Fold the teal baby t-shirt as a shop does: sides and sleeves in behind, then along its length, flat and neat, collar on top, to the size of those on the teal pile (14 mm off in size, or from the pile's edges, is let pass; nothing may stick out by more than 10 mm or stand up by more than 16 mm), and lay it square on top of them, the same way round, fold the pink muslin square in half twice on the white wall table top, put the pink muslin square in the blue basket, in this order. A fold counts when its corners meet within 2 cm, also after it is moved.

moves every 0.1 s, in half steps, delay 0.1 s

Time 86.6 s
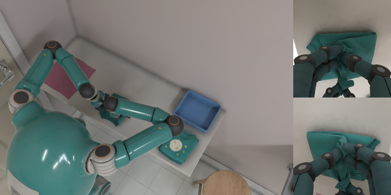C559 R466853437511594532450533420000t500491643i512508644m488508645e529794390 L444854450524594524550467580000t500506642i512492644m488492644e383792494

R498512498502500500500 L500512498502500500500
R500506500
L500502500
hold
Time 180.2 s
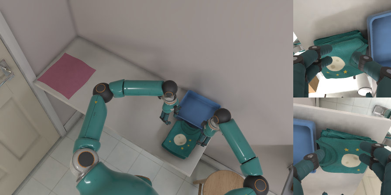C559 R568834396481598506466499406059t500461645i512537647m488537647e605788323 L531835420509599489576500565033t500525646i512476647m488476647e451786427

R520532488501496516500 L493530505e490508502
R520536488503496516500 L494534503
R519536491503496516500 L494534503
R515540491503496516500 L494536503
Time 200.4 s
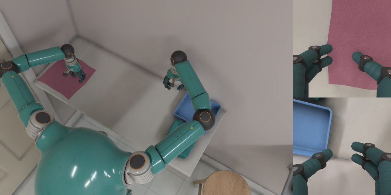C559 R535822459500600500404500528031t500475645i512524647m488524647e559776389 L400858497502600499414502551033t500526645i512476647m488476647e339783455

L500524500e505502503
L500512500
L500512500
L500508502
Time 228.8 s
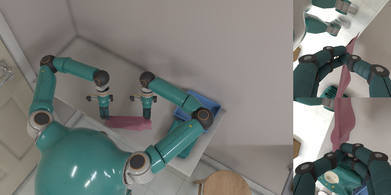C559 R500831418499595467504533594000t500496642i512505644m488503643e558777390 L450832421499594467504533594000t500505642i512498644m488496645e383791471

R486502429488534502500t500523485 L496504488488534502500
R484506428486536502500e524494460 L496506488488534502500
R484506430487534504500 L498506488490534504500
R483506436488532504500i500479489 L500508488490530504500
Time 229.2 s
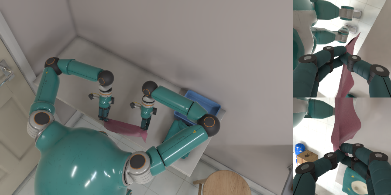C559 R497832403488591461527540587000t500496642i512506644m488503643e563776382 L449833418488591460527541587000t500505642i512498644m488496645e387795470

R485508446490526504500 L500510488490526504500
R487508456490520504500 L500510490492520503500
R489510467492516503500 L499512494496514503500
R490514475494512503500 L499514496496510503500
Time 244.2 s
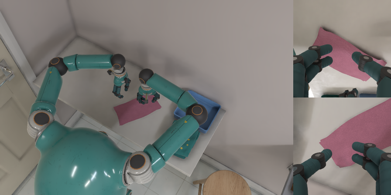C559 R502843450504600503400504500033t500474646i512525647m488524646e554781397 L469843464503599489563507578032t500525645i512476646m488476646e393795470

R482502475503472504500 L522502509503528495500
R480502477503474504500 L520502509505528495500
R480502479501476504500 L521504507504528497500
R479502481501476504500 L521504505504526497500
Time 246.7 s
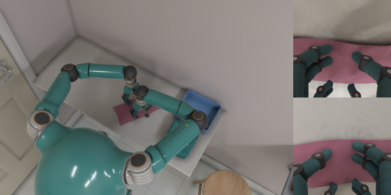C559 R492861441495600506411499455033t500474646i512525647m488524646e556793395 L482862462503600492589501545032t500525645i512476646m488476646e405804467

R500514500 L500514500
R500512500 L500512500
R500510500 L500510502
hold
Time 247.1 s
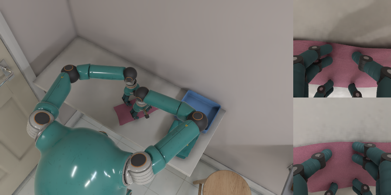C559 R492864441495600507411499455033t500474646i512525647m488524646e556794395 L481865462503600492589501545032t500525645i512476646m488476646e405806467

R500506498 L500504500
hold
Rt500501500
hold
R502506500496500503500 L502504500498500502500
R502506500497500505500 L502504500497500505500i500499501
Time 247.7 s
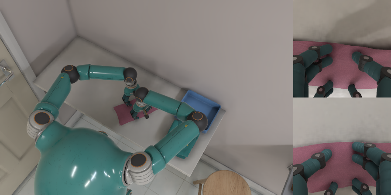C559 R492864441496600507411499455033t500474646i512524646m488524646e556794395 L481866462503600493589501545032t500525645i512476646m488476646e405806467

hold
hold
R500506498498500502500
Lt500501501
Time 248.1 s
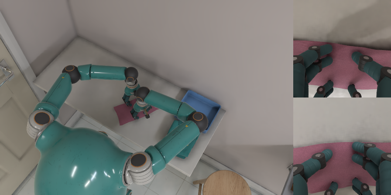C559 R492864442494600506411497455032t500475645i512525647m488524646e556795395 L482866462501600491589503545032t500525645i512476646m488476646e406806467

Rt500504500i500496500m500496500 L500504500t500497501i500503501m500503501
Rt500511500i500489500m500489500 Lt500489500i500511500m500510500
Rt500512496i500491497m500491497 Lt500488496i500510497m500509497
Rt500524490i500481493m500482493 Lt500476490i500520493m500520493
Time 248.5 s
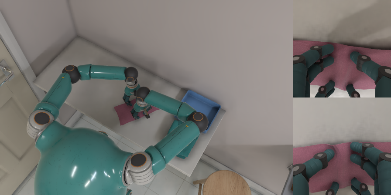C559 R492864442494600506411497455021t500481645i512520647m488519647e556795394 L482865462501600491589503545022t500520646i512480647m488481647e406806467

Rt500531482i500474488m500475488 Lt500469482i500526488m500525488
R500502500t500524486i500479491m500479491 L500502500t500476486i500521491m500521491
Rt500516491i500485494m500484494 Lt500483490i500516493m500517493
R500502498t500516491i500485494 Lt500484492i500515494m500516494
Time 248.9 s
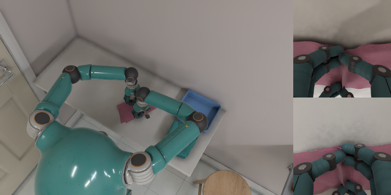C559 R492865442493600506411496455000t500496639i512507642m488507642e556795394 L482866462501600491589503545000t500504639i512493642m488492642e406806467

Rt500516492i500486494m500486494 L500504502m500515494
R500504500t500515492i500487494m500487494 Lt500485492i500514494m500514494
Rt500512495i500489496m500489496 L498504500t500487494i500512495m500512495
Rt500508496i500492497m500492497 L498506500t500492497i500508497m500509497
Rt500505498i500494498m500494498 Lt500495499i500505499m500506498
Rt500502500i500497500m500496499 Lt500498500i500503500m500504499
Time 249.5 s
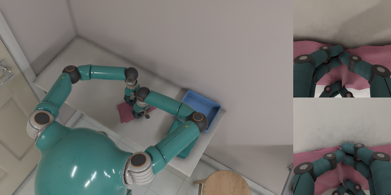C559 R492865441493600506411496455000t500496641i512507643m488507644e556795394 L482866462501600491589503545000t500505641i512493644m488492645e406806466

R500504500t500500501i500499500m500499500 Lt500500501i500501500m500502499
Rt500498502i500501501m500500501 Lt500502502i500500501m500501500
Rt500497502i500502501m500501501 Lt500503502i500499501m500500501
Rt500496502i500502502m500501501 Lt500503502i500498502m500499501
Rt500496502i500503502 Lt500503502
Rm500502501 Lt500503502i500497502
R502506500t500496502
Ri500504502m500502501
R500506500t500494503i500506502m500504501 Lt500494498i500504499m500507498
Rt500489503i500510502m500508501 L500506500t500484491i500512494m500515493
R498504498t500484503i500514502m500513501 L500504500t500474483i500521489m500523488
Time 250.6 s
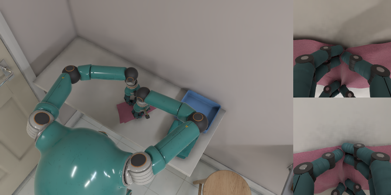C559 R492865441493600506411496455000t500493643i512508644m488509646e556795394 L482866462501600491589503545000t500507643i512493645m488492646e406806467

R498504498t500484503i500514502m500512501 Lm500522488
R498504498t500484503i500513502m500510501 L500502500
R498504498t500486502i500509501m500504500 L500500500
R498504498t500487502i500504500
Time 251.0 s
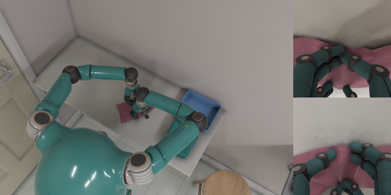C559 R491865441493600506411496455024t500481644i512522647m488522647e556795395 L482866462501600491589503545000t500506643i512494644m488494645e406806466

R498504498i500501500 L500498502
Rt500492502i500499500
R500504500t500505499i500495499m500495499
R500498500t500516496i500488497m500488497
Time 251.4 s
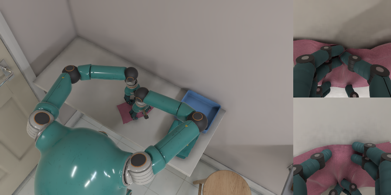C559 R490864441493600506411497455033t500473645i512524647m488522646e556795395 L482866462501600491589503545000t500506643i512494644m488494645e406806467

R500492500t500525491i500482494m500482494
R502480502t500498501i500502501m500504501 L500498500
R502472502e504476497
R504470501
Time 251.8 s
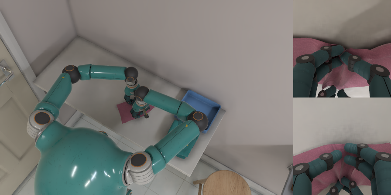C559 R491862441493600505411496455009t500487642i512514644m488513644e556794395 L482866462501600491589503545000t500506643i512494644m488494645e406806467

R508472499
R510478496
R507484495
hold
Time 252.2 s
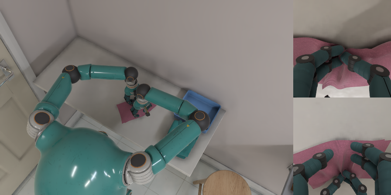C559 R492856440493600506411496455028t500477645i512522647m488522647e557790394 L482865462501600491589503545000t500506643i512494644m488494645e406806467

R502498500
hold
hold
R500500502 L500496500
R499498504 L500490502
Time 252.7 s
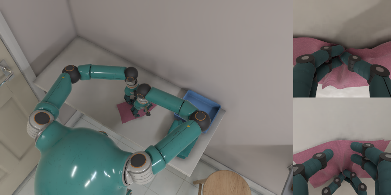C559 R493855440493600505411496455028t500477645i512522647m488522647e557789393 L482865462501600491589503545000t500506643i512494644m488494645e406806467

R497496505 L499486504
R497496507 L497484507
R495494509 L495482507
R495494509 L495482509
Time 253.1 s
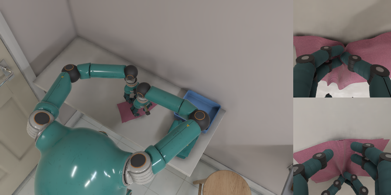C559 R492855441493600505411496455028t500477645i512522647m488522647e557789394 L481862463501600491589503545000t500506643i512494644m488494645e406805467

R495494509 L494486511
R495494509 L492490513
R497494509 L494492513
R497496507 L496494511
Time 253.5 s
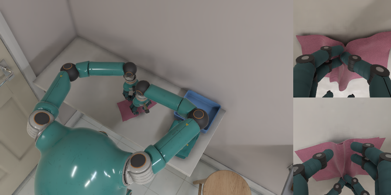C559 R491853443493600505411496455028t500477645i512522647m488522647e556788395 L480859465501600491589503545000t500506643i512494644m488494645e405803468

R499496504 L495496507
R499498504 L497498505
hold
R500500500 L500500502
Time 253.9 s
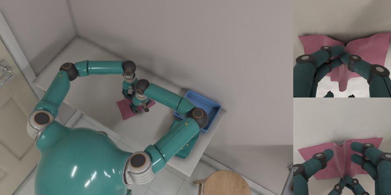C559 R491853444493600505411496455028t500477645i512522647m488522647e555788396 L479859467501600491589504545000t500506643i512494644m488494645e404802468

hold
hold
R499504504t500498500i500502500m500502500
R499510508
R498516512
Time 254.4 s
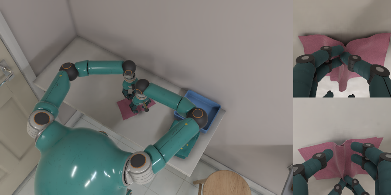C559 R491853445493600505411496455030t500476645i512523647m488523647e555788396 L479859467501600491589504545000t500506643i512494644m488494645e404802468

R498518512502500498500
R498520511
R499524506
R501524504500500498500
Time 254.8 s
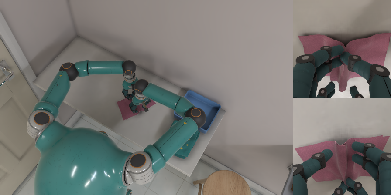C559 R490857447494600506411497455032t500475645i512524647m488524647e553790398 L479859467501600491589504545000t500506643i512494644m488494645e404802468

R500524502
R498520502
R500516502502500500500
hold
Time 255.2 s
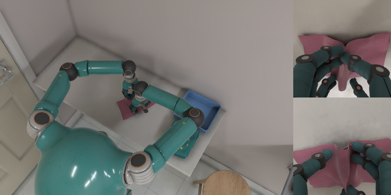C559 R490862448495600506411498455032t500475645i512524647m488524647e552793399 L479859467501600491589504545000t500506643i512494644m488494645e404802468

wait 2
Rt500504500i500495500m500495500
hold
Rt500504500i500495500m500495500
Rt500504500i500495500m500495500
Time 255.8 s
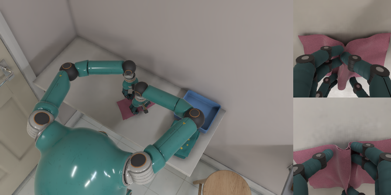C559 R490862448495600507411498455027t500477645i512521647m488521647e552794399 L479859467501600491589504545000t500506643i512494644m488494645e404802468

Rt500504500i500495500m500495500
Rt500504500i500495500m500495500
Rt500504500i500494500m500495500
Rt500504500i500494500m500495500
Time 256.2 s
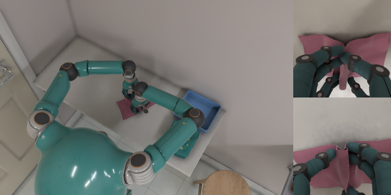C559 R490862448495600507411498455017t500482645i512516647m488516647e552794399 L479859467501600491589504545000t500506643i512494644m488494645e404802468

Rt500504501i500494500m500495500
Rt500504501i500494500m500495500
Rt500505500i500494500m500495500
Rt500506500i500494500m500495500
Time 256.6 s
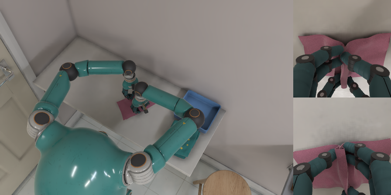C559 R490862448495600507411498455007t500486646i512509647m488511647e552794399 L479859467501600491589504545000t500506643i512494644m488494645e404802468

Rt500506500i500494500m500495500
Rt500506500i500493500m500494500
Rt500505499i500494499m500493499
Ri500495498m500496498
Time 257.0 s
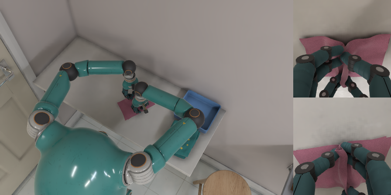C559 R490862448495600507411498455000t500489647i512506648m488508648e552794399 L479859467501600491589504545000t500506643i512494644m488494645e404802468

Rt500518492i500485493m500487494
Rt500529483i500476487m500478488
Rt500537475i500470481m500471483
hold
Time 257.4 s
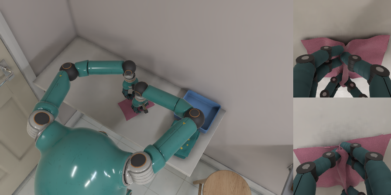C559 R490862448495600507411498455000t500492646i512505648m488506647e552794399 L479859467501600491589504545000t500506643i512495644m488495645e404802468

R500502498t500533477i500471482m500473484
hold
R502504498
hold
hold
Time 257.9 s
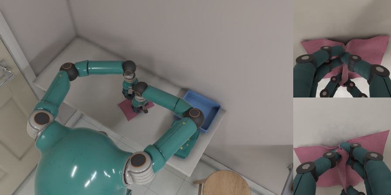C559 R490862448495600507411498455000t500492646i512504648m488505647e552794399 L479859467501600491589504545000t500506643i512495644m488494645e404802468

R502504498
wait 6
R502500498 L498496502
R502496498 L498494502
R502490500 L498490502
R500486500 L498488502
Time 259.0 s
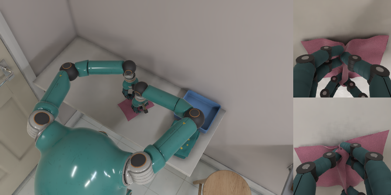C559 R490862448495600507411498455000t500492646i512504648m488505647e552794399 L479858467501600491589504545000t500506643i512495644m488494645e404802468

R500484500 L498486502
R502482498 L498486502
R502482500 L500486500
R500484500 L500488500
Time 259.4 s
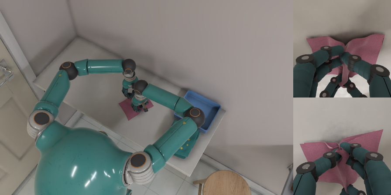C559 R490858448495600507411499455000t500492646i512504648m488505647e553792399 L479855467501600491589503545000t500506643i512495644m488494645e404801468

R500488500 L498490502
R500490500 L498492502
L500496500
hold
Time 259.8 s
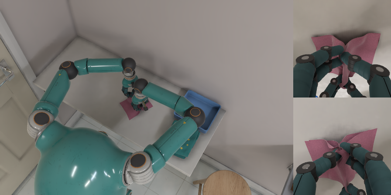C559 R490856448495600507411499455000t500492646i512504648m488505647e553790399 L479853467501600491589503545000t500506643i512495644m488494645e404800468

hold
R500492500 L500492500
R500482498 L500484500
R500478498 L500478500
R500478498e500482500 L498478498
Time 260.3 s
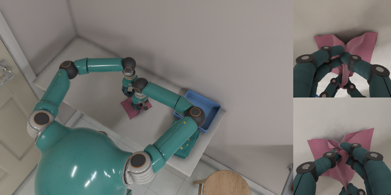C559 R490854448495600507411499455000t500492646i512504648m488505647e553789398 L479852467501600491589503545000t500506643i512494644m488495645e404799468

R500478498e500480500 L498478498e500480502
R500478498 L500478498
R502478498 L500476498
R501478496 L500478498
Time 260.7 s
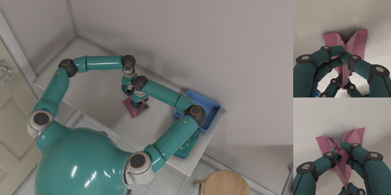C559 R490849448495600507411499455000t500492646i512504648m488505647e553786398 L479847466501600491589503545000t500506643i512494644m488495645e404795469

R499474494500498500500 L499474496500498502500
R499470492498496500500 L496470490498496502500
R500468486496494503500 L495468485496496503500
R499470484497494505500 L493470481497494505500
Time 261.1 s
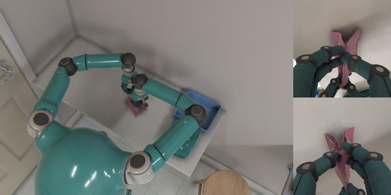C559 R490843446495600506411498454000t500492646i512504648m488505647e553783398 L479841465500600491589504546000t500506643i512494644m488495645e405793469

R499474480497494505500 L492474477497494507500
R498478478497492507500 L492478475497492507500
R496486474497490507500 L491484471497492507500
R495492472495492507500 L491490469495492507500
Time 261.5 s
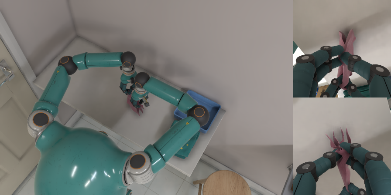C559 R490838442491600504414494449000t500492646i512504648m488505647e555781395 L477835460497599489586509551000t500506643i512494644m488495645e405790468

R495494468493490507500 L490494465493490507500e500484500
R494494464493490507500 L487494460493490507500e498474500
R493494461493490509500 L484494454491488510500e498482500
R493494457491488510500 L484496452491488510500e502494500
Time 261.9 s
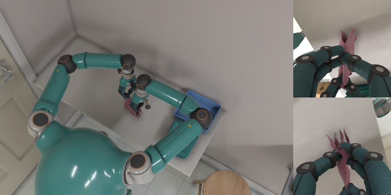C559 R488836435486599499418487444000t500492646i512504648m488505647e558781392 L475834453493599485582515556000t500506643i512495644m488495645e405787468

R491496457491488510500 L484496452491488510500
R491498459491488510500 L484496452491490510500
R491500459491488510500 L484498452489490510500
R491498459491488510500e508500487 L484500454489488510500
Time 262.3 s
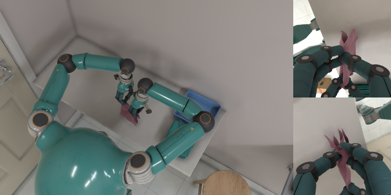C559 R486835426479597491425478438000t500492646i512504648m488505647e560782389 L471833442488597478575524562000t500506643i512495644m488495645e405786468

R489500459489490508500 L483500456491488510500
R487502460489490508500 L482502454491490508500
R487504460489488510500 L482504452489488508500
R487502460491488510500 L480502453489488510500
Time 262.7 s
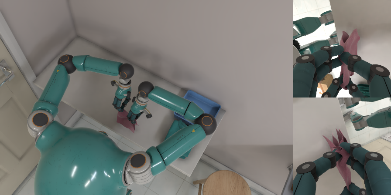C559 R484835417474595483432469434000t500493646i512504648m488505647e562783386 L468833432484594470568532566000t500506643i512495644m488495645e405788468

R487504460491488508500 L480502453489488508500
R485506460489488508500 L480506455489490508500e492508501
R486506462489490508500 L481506459489490508500e494508501
R489506467491492506500 L483506460489490508500e494510501
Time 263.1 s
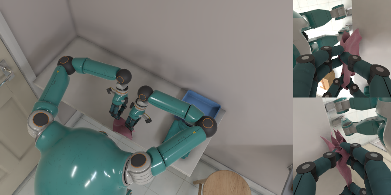C559 R481836408470592474440461430000t500493646i512504648m488505647e563786385 L463833421481590462560541569000t500506643i512495644m488495645e404790469

R489508471493492505500 L486508466491492506500
R490508475493494505500 L488508474492494503500
R493508481492496503500 L488508480494496503500
R493510485494496503500 L491508483496498503500
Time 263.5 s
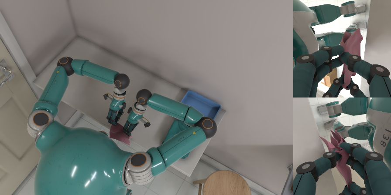C559 R478837401468589467446454430000t500493646i512504648m488505647e563789385 L460835414480587455553548569000t500506643i512495644m488495645e403793469

R494512487496496503500 L493512485496498503500
R494514487496498503500 L494514487496498503500
R494514489 L494514489496498503500
R496516490496500503500 L494516491496498503500
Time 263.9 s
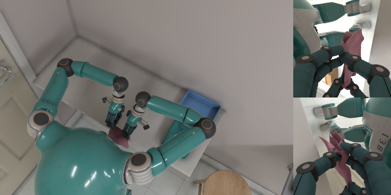C559 R477840398467587463448451430000t500493646i512504648m488505647e563791386 L458837410479585452551551569000t500506643i512495644m488495645e403795469

R497518494 L497518492
R500516498498498500500e500504502 L497518496
R500510498 L498510498
hold
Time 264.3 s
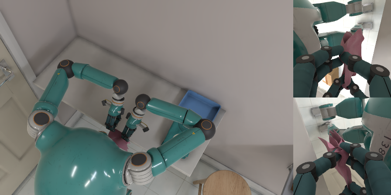C559 R476843397467586461449449431000t500493646i512504648m488505647e563793386 L458841408478584451550553568000t500506643i512495644m488495644e402798469

hold
hold
hold
hold
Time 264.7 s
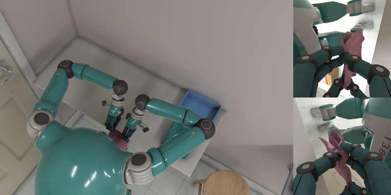C559 R476844397467586461449449431000t500493646i512504648m488505647e563793386 L457841408478584451550553568000t500506643i512495644m488495644e402798469

hold
hold
hold
hold
R500514498 L500514498
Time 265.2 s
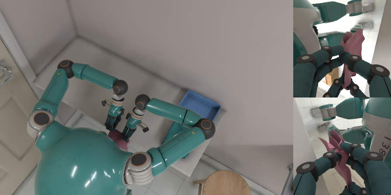C559 R476844397467586461449449431000t500493646i512504648m488505647e563793386 L457841408478584451550553569000t500506643i512495644m488495644e402798469

R499528496 L497528496
R497532494 L497532494
R497530494 L497530494e496512499
R497530496 L497530496e496512499
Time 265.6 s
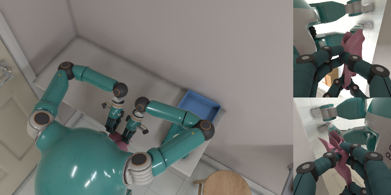C559 R476849396467586461449449431000t500493646i512504648m488505647e562796386 L457847407478584451550553568000t500506643i512495644m488495644e402801468

R500530498 L498530498e496514499
R502532500 L500530502
R503530504 L503530504
R505528507 L505528507
